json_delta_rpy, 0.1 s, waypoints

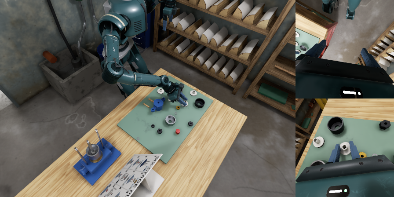R 554 -287 39, 73 13 -67, 18 -98 0, 30. L 271 98 273, 0 0 -100, 0 100 0, 110. Base. Camera 599 -1000 937, -23 56 -79, 91 41 2

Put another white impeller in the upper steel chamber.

{"right": {"position": {"x": 0.0, "y": 0.2, "z": -1.6}, "grip": 0.19}, "left": {"position": {"x": -0.1, "y": 0.0, "z": 0.0}}, "base": {"forward": 0.1, "left": 0.3, "turn_left": 0.0}}
